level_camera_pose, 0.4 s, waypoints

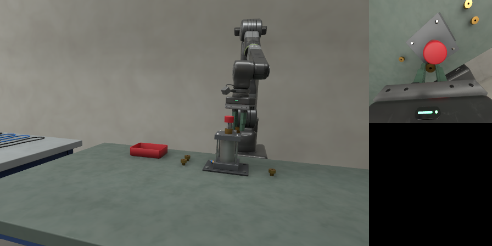R 221 137 894, 0 100 -1, -67 0 74, 23. Base. Camera 300, 0 14 99, 100 -3 0
R555534473500600499433500574023 B500500500

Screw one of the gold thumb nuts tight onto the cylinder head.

R555534473500600500434500575033
